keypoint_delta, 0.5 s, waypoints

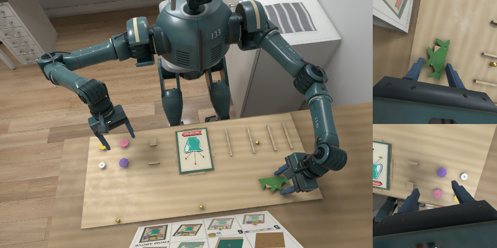R -269 746 379, 15 95 -27, -87 0 -48, 80. L 273 823 246, -36 93 -4, -11 0 99, 56. Base. Camera 851, -5 86 50, 100 5 0

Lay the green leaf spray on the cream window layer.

R500500500 L499502500503500477498500524 B500500500
